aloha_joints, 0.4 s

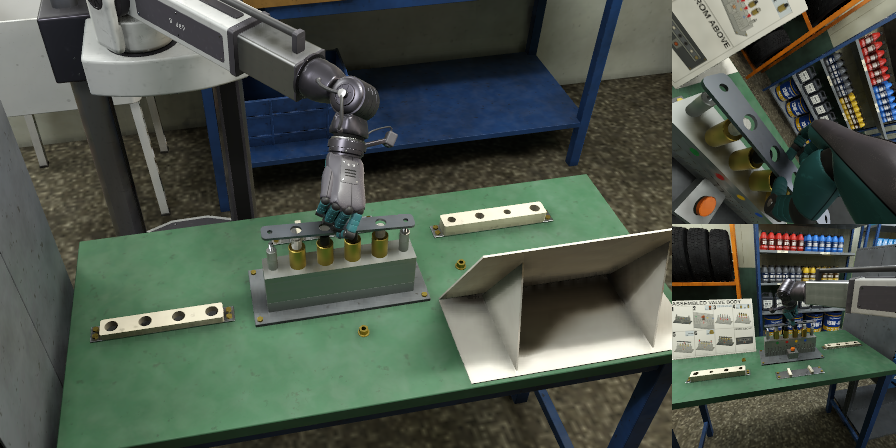R joints -37 86 124 -40 -70 40, 641 305 165, 1 -37 -93, 100 -2 1, 8, tips 17 27 104, 17 68 105, 7 33 70, -8 29 65, -17 31 57. Torso joints 715. Base. Camera 1531 130 1014, -72 14 -68, 21 98 -1
[-0.650, 1.506, 0.124, -0.704, -1.218, 0.698, 0.09, 0.017, 0.027, 0.104, 0.017, 0.068, 0.105, 0.007, 0.033, 0.070, -0.008, 0.029, 0.065, -0.017, 0.031, 0.057, 0.715, 0.000, 0.000, 0.000]

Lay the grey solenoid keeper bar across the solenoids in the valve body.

[-0.635, 1.505, 0.119, -0.663, -1.177, 0.689, 0.00, 0.018, 0.039, 0.098, 0.020, 0.055, 0.099, 0.007, 0.033, 0.070, -0.008, 0.029, 0.064, -0.016, 0.031, 0.057, 0.715, 0.000, 0.000, 0.000]
